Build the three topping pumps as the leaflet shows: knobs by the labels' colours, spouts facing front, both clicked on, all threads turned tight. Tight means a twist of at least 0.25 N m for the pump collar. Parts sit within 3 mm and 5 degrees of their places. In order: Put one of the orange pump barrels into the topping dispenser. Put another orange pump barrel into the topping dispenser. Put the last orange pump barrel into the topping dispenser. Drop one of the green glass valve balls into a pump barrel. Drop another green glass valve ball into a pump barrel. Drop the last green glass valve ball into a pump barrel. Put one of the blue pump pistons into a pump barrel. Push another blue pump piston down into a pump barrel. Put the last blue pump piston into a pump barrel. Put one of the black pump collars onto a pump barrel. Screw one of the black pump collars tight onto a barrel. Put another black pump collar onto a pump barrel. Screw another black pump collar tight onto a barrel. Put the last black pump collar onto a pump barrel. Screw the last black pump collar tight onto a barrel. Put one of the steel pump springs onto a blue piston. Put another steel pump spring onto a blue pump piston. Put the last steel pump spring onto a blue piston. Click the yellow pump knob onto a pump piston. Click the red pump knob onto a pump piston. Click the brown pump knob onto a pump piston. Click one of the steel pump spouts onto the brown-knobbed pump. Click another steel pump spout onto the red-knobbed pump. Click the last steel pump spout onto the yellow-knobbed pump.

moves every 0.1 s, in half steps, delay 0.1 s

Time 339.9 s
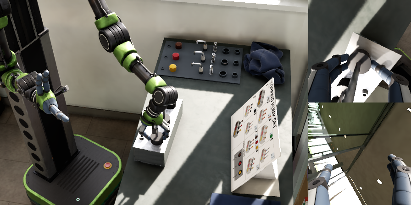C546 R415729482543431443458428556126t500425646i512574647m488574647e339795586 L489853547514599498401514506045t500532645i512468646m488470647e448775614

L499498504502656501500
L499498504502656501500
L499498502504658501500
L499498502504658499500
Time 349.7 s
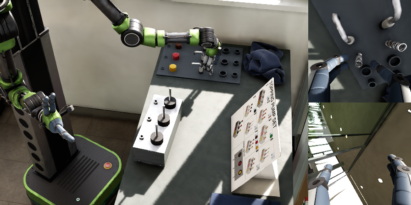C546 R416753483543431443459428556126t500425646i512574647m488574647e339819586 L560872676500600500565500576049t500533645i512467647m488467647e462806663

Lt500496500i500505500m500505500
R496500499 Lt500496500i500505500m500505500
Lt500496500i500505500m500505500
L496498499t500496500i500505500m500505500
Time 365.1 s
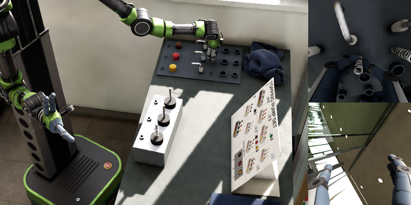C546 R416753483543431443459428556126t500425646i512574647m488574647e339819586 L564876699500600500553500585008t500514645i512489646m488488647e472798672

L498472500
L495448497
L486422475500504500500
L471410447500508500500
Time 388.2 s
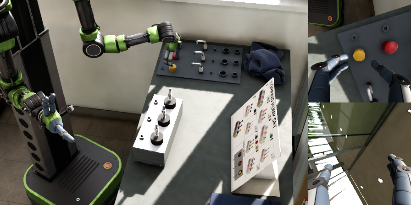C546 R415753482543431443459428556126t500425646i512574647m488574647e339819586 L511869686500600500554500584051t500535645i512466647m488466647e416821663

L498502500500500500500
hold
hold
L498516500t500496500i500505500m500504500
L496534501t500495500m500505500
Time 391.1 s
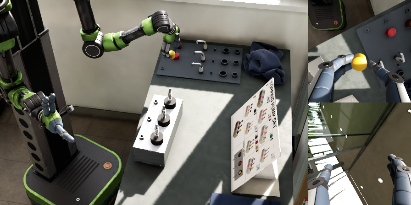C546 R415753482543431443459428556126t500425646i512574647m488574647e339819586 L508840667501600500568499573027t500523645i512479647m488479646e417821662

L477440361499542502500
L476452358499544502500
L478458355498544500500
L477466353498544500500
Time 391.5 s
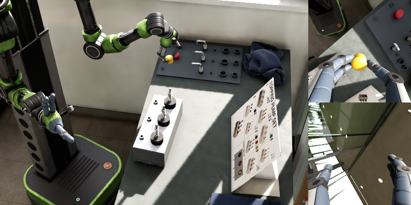C546 R415753482543431443459428556126t500425646i512574647m488574647e339819586 L504831645500600501583500556027t500523645i512479647m488479646e420821660

L477470351498544500500
L477474351498542500500
L476476349498542500500
L476480349498540500500
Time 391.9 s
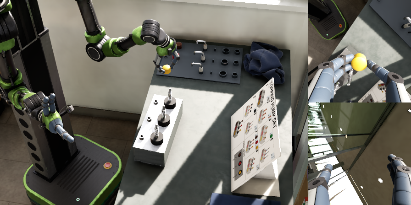C546 R415753482543431443459428556126t500425646i512574647m488574647e339819586 L501826622500600501594500535027t500523645i512479647m488479646e424820655

L476482349498540500500
L477486351498538500500
L477486351498536500500
L477488351498532500500
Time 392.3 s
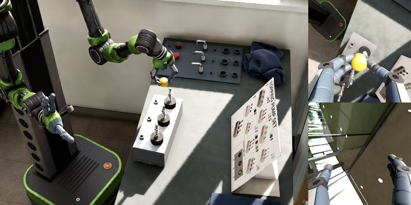C546 R415753482543431443459428556126t500425646i512574647m488574647e339819586 L497824598500600501599500514027t500523645i512479647m488479646e429818646

L474490350498530500500
L474492350498530500500
L475492352498528500500
L477494351498526500500
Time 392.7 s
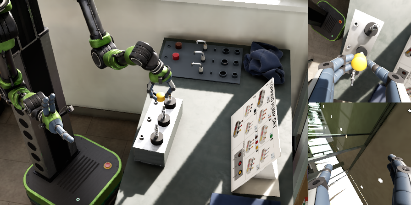C546 R415753482543431442459428556126t500425646i512574647m488574647e339819586 L494822573500600501600500497027t500523645i512479647m488479646e433814634

L476496358498524500500
L480506379498520499500
L485514409498514499500
L491516445498508499500
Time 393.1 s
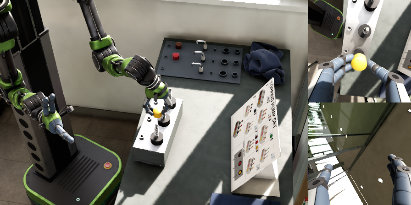C546 R415753482543431442459428556126t500425646i512574647m488574647e339819586 L490823550500600501599500483027t500523645i512479647m488479646e435807619

hold
L496502493498502500500t500491498i500510497m500508498
L498500500
hold
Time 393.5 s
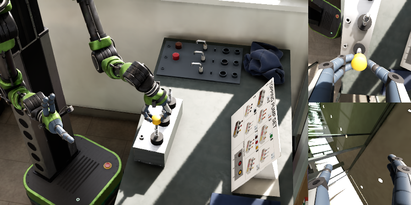C546 R415753482543431443458428556126t500425646i512574647m488574647e339819587 L489824546500600500598500481027t500523645i512479647m488478646e435806618

Lt500490497
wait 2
L499508502
L497518503
L497528503
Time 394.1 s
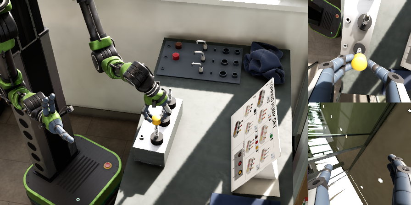C546 R415753482543431443458428556126t500425646i512574647m488574647e339819587 L489825546500600500598500481027t500523645i512479647m488479646e435806618

L497528503
L499520502
hold
L499504502
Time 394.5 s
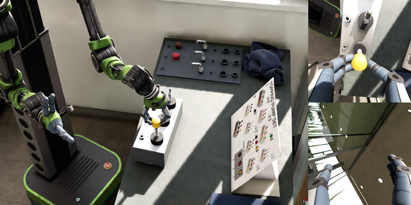C546 R415753482543431443458428556126t500425646i512574647m488574647e339819587 L489829546500600500598500481027t500523645i512479647m488479646e434807620

hold
hold
hold
L499510502t500487496i500512496m500510497
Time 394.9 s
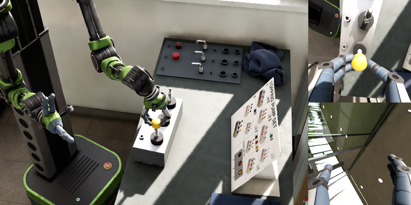C546 R415753482543431443458428556126t500425646i512574647m488574647e339819587 L489830546500600500598500481027t500523645i512479647m488479646e434807620

L499520502t500479492i500519493m500516494
L499530504t500474488i500523491m500520492
L499534504
L500536502t500475489m500520492
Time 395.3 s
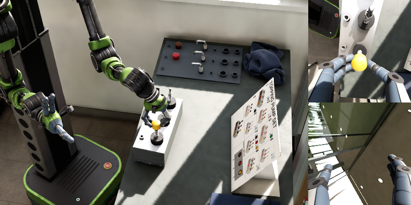C546 R415753482543431443458428556126t500425646i512574647m488574647e339819587 L489833546500600500598500481025t500522644i512480647m488479646e434808621

L499538502t500475489i500524490m500522491
L499538504t500471486i500526489m500524491
Lt500467483i500528488m500525490
Lt500466482i500529488m500526490
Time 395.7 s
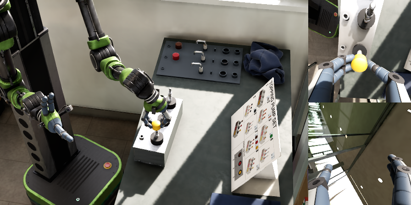C546 R414753483543430443458428556126t500425646i512574647m488574647e339819586 L489834546500600499598499481023t500521643i512481645m488480645e434808621

hold
hold
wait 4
L499516504t500469485i500526490m500524491
L499502504t500485495i500512497m500511497
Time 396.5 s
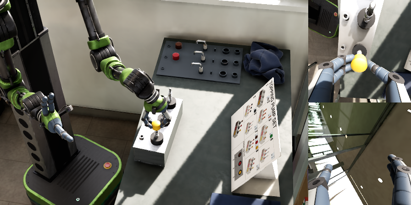C546 R415753483543430443458428556126t500425646i512574647m488574647e339819586 L489834546500600499598500481023t500521643i512481645m488480645e434808621

L500498502t500501500i500500501m500500501
L500496502t500502500i500499500m500499500
L499476506t500502500i500498500m500498500
L500452516500498498500t500502500i500497500m500497500
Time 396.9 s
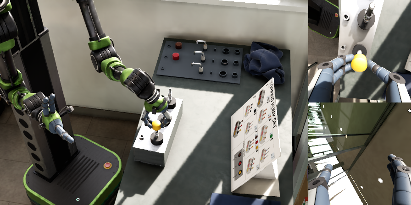C546 R415753482543431442459428556126t500425646i512574647m488574647e339819586 L489834546499600500598501481028t500524644i512479646m488478645e434808621

L505434548500494498500t500510501i500488500m500490501
L510436586500488500500t500512501i500486500m500488501
L516456620500482500500t500508501i500490500m500491501
L521476639500478500500i500497500
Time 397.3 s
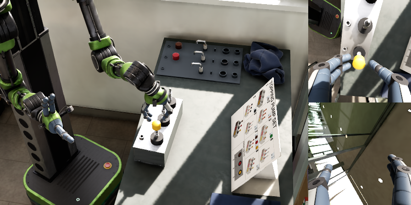C546 R415753482543431443458428556126t500425646i512574647m488574647e339819586 L490825554500600500599500485049t500534645i512467646m488468646e434810624

L521492647502476500500m500499500
L521500649502474500500
L519504650502472500500
L519506648500470500500
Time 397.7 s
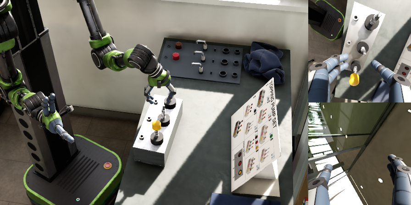C546 R415753482543431443459428556126t500425646i512574647m488574647e339819586 L494823574500600500600500496052t500535645i512466646m488466647e433814633

L519508648500468500500
L521510647500466500500
L521510649502464501500
L519512650502464501500
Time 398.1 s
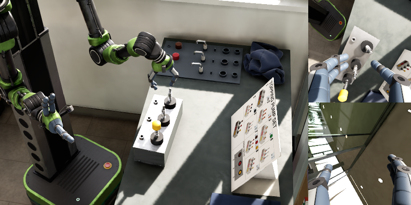C546 R415753482543431443458428556126t500425646i512574647m488574647e339819586 L497824597500600499599500513052t500535645i512466646m488466646e429818645

L519514648502462500500
L519516648502460500500
L520518645502458500500
L521520647502458500500
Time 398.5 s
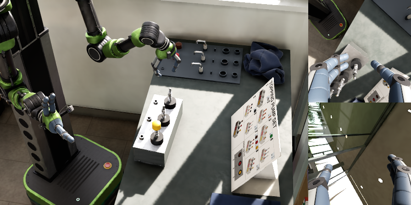C546 R415753482543431443459428556126t500425646i512574647m488574647e339819586 L501826621500600499594500534052t500535645i512466646m488466646e425820654

L518522646502458500500
L518524646502458500500
L518526646502458500500
L520528645502458500500
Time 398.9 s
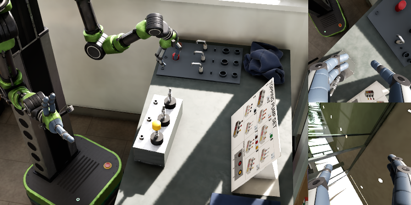C546 R415753482543431443459428556126t500425646i512574647m488574647e339819586 L505830644500600499584501555052t500535645i512466646m488466646e422820659

L520530645502458500500
L520532643502458500500
L520536643502458500500
L519542641502460500500
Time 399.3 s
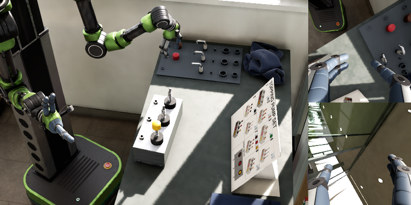C546 R415753482544431443459428556126t500425646i512574647m488574647e339819586 L508834667500600499569501572052t500535645i512466646m488466646e421820662

L519550639502462500500
L520558635501466498500
L518570627502468500500
L516584618502472500500
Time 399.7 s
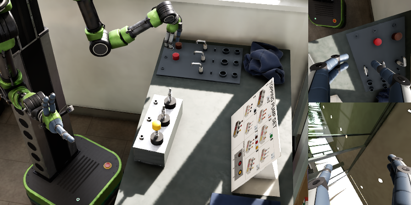C546 R415753482544431443459428556126t500425646i512574647m488574647e339819586 L512842689499600500552501585052t500535645i512466646m488466646e424820665

L514600602502476500500
L511612582501482498500
L507608554
L503592528501494498500
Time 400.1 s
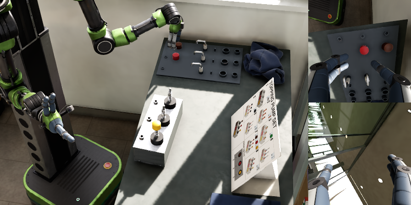C546 R416753482544431443459428556126t500425646i512574647m488574647e339819586 L515859708499600500538501592052t500535645i512466646m488466646e427820668

L501562512
hold
L498512500
L498502499500500500500
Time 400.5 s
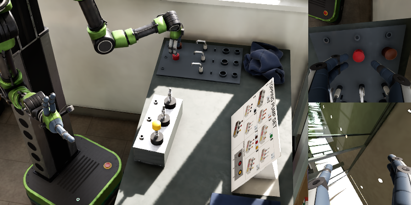C546 R416753482544431443459428556126t500425646i512574647m488574647e339819586 L515869710500600500537500593052t500535645i512466646m488466646e427820668

hold
hold
L498516499t500496500i500504500m500504500
L500534498i500505500m500505500
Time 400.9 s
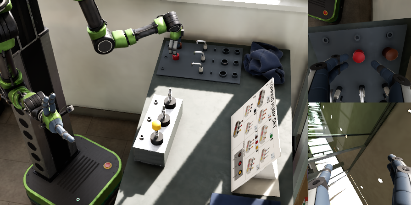C546 R415753482543431443459428556126t500425646i512574647m488574647e339819586 L515869710500600500537500593052t500535645i512466646m488466646e427820668

L498548499t500496500m500505500
L498548499t500496500i500505500m500505500
L498536499t500496500i500505500m500505500
Lt500496500m500505500
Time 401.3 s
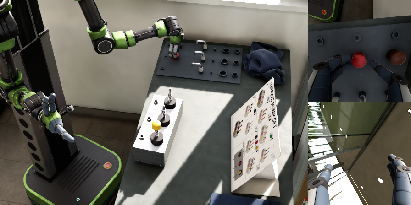C546 R416753482543431443459428556126t500425646i512574647m488574647e339819586 L515876710500600500537500593041t500530645i512472646m488472647e426820668

Lt500496500i500504500m500505500
Lt500496500i500504500m500505500
Lt500496500i500504500m500505500
Lt500496500i500504500m500505500
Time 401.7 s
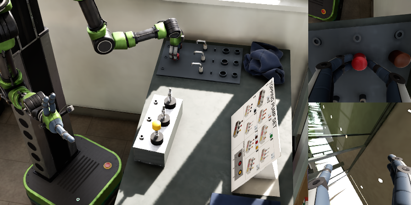C546 R415753482543431443459428556126t500425646i512574647m488574647e339819586 L515878709500600500537500593030t500525645i512477646m488478647e426820668

Lt500501500i500504500m500499500
Lt500496499i500503499m500504499
Lt500489497i500507498m500509497
Lt500484495i500510497m500512496
L498494500i500510497
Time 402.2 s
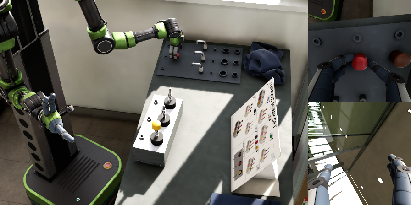C546 R415753482543431443459428556126t500425646i512574647m488574647e339819586 L515878709500600500537500593028t500525645i512479646m488479647e426820668

L498474500i500511496m500512496
L497446497
L496414484500504500500
L494390466500508500500
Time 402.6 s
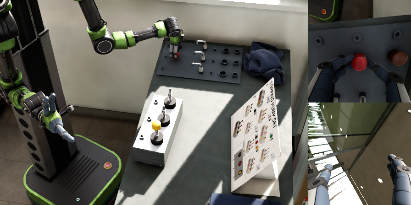C546 R416753482543431443459428556126t500425646i512574647m488574647e339819586 L515875709500600500537500593027t500523645i512479646m488480646e426820668

L491380445500512500500
L488382425500516500500
L484394407500522500500
L483406393498526500500
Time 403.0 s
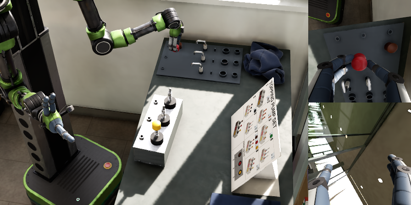C546 R415753482543431443459428556126t500425646i512574647m488574647e339819586 L514858702500600500542500591027t500523645i512479646m488480646e425820666

L482420381498530500500
L482430373498534500500
L481440369498536500500
L481446367498538500500
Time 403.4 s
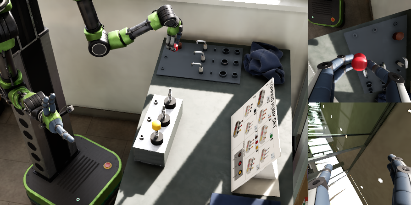C546 R415753482543431443459428556126t500425646i512574647m488574647e339819586 L512844684500600500555499583027t500523645i512479646m488480646e422820664

L480452365498538500500
L480456363500540500500
L481460361500540500500
L481464359498542500500
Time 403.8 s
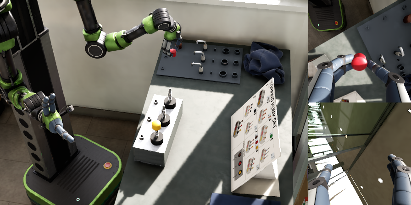C546 R415753482543431443459428556126t500425646i512574647m488574647e339819586 L509836663500600500571499570027t500523645i512479646m488480646e421821661

L481466359498542500500
L481468359499542502500
L481470359498540500500
L481472359498540500500
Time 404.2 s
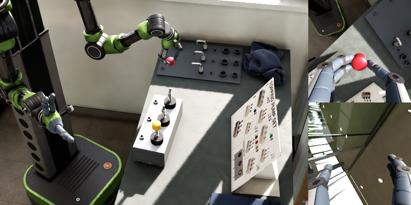C546 R415753482543431443459428556126t500425646i512574647m488574647e339819586 L506830638500600501587499550027t500523645i512479646m488480646e424820657

L480476357498540500500
L480478357498538500500
L480480357498538500500
L481480359498536500500
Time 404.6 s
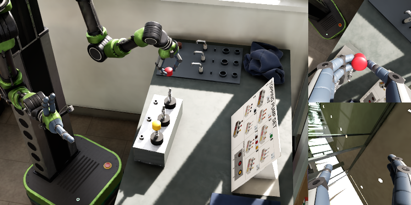C546 R415753482543431443459428556126t500425646i512574647m488574647e339819586 L503827618500600501595500532027t500523645i512479646m488480646e427819652

L479482359498534500500
L479482359498532500500
L479484359498530500500
L482486363498530500500
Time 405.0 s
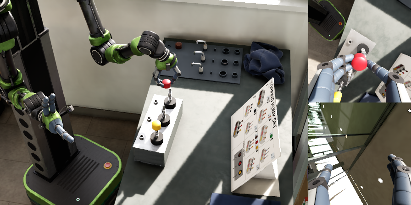C546 R415753482543431443459428556126t500425646i512574647m488574647e339819586 L500824595500600500599500514027t500523645i512479646m488480646e432816642

L483498385498524500500
L487508413498518500500
L490510449
L494506477
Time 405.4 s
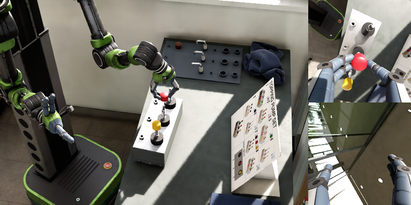C546 R415753482543431442459428556126t500425646i512574647m488574647e339819586 L498823575500600500600500499027t500523645i512479646m488480646e435813633

hold
hold
hold
hold
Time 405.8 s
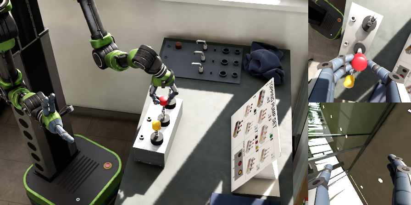C546 R415753482543431443459428556126t500425646i512574647m488574647e339819587 L497824572499600500600501497027t500523645i512479646m488480646e435812632

L499510502
L499522502
L497530503
L497530503
L499522502
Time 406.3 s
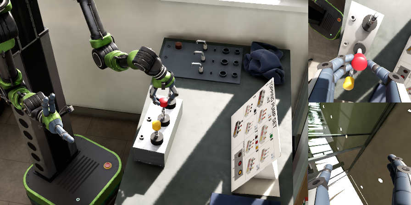C546 R415753482543431443459428556126t500425646i512574647m488574647e339819586 L497827572499600500600501498027t500523645i512479646m488480646e434813633

hold
hold
hold
hold
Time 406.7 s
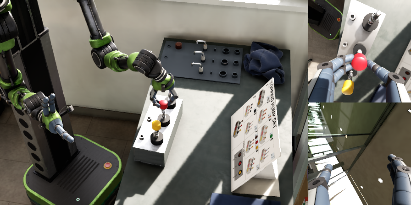C546 R415753482543431443459428556126t500425646i512574647m488574647e339819586 L497830572499600500600501497026t500523645i512479646m488480646e433814634

L499510502t500482494i500514496m500514496
L498522500t500471486i500523491m500523491
L496532501t500465481i500528488m500528488
L496534501i500529487m500529487
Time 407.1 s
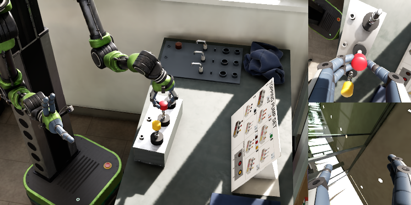C546 R415753482543431443459428556126t500425646i512574647m488574647e339819586 L497832572500600500600500498024t500521644i512479646m488480646e433814635

L497534503
L497540503t500468483i500530487
L499540502502500500500i500529488
hold
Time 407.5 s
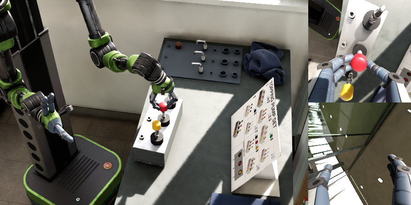C546 R415753482543430443458428556126t500425646i512574647m488574647e339819586 L497834572500600499600500497023t500521643i512479645m488481645e432814635

hold
hold
L499518504t500475489i500521493m500521492
L499502504t500491497i500508498m500508498
L499498504t500501500i500500501m500499500
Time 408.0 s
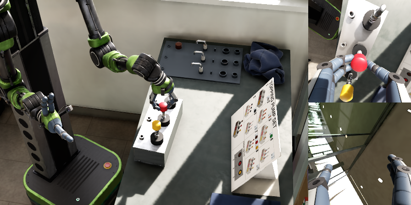C546 R414753482543430443458428556126t500425646i512574647m488574647e339819586 L497834572501600499600499497023t500521643i512479645m488481645e432814635

L499494504t500502500i500498500m500498500
L499474506t500502500i500497500m500497500
L500452516500498500500t500503500i500497500m500496500
L503440549500492498500t500511502i500490501m500487501
